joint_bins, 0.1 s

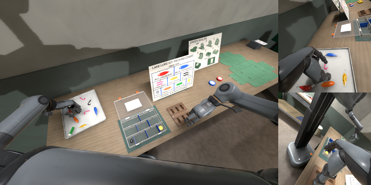R joints 33 84 -66 92 -54 73 59, 376 -300 155, -6 5 -100, -50 86 7, 96, tips 17 -13 122, 29 105 124, 6 107 125, -13 40 66. L joints -30 60 11 107 86 -57 -26, 359 461 102, -20 -18 -96, -92 36 12, 19, tips 17 -21 124, 26 -71 125, 6 -44 75, -13 -40 66. Torso joints 804. Base. Head 6 54. Camera 122 7 729, 58 6 -81, 10 -99 0

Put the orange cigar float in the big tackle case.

128 128 128 128 128 128 128 255 128 128 128 128 128 128 128 128 128 128 128 128 133 126 133 113 140 121 107 51 128 128 128 128 128 128 128 128 128 128 128 128 128 128 128 128 128 128
